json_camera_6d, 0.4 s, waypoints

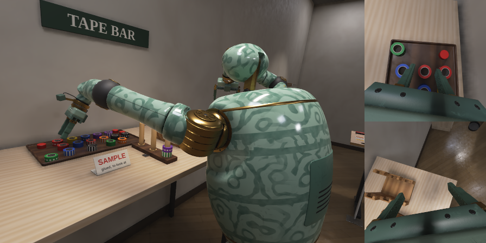R 250 -133 1136, 2 74 68, 98 11 -15, 110. L -495 53 814, -46 88 -14, -63 -21 75, 51. Base. Camera 345, 8 -97 -22
{"right": {"position": [0.250, -0.133, 1.136], "rotation": [0.191, -0.666, 0.721, 0.981, 0.115, -0.153], "gripper": 0.110}, "left": {"position": [-0.495, 0.053, 0.814], "rotation": [-0.626, -0.426, -0.653, -0.633, -0.212, 0.745], "gripper": 0.051}, "base": [0.000, 0.000, 0.000]}

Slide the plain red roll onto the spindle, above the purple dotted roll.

{"right": {"position": [0.250, -0.132, 1.136], "rotation": [0.190, -0.666, 0.721, 0.981, 0.115, -0.153], "gripper": 0.110}, "left": {"position": [-0.500, 0.101, 0.830], "rotation": [-0.626, -0.427, -0.653, -0.633, -0.211, 0.745], "gripper": 0.051}, "base": [0.000, 0.000, 0.000]}
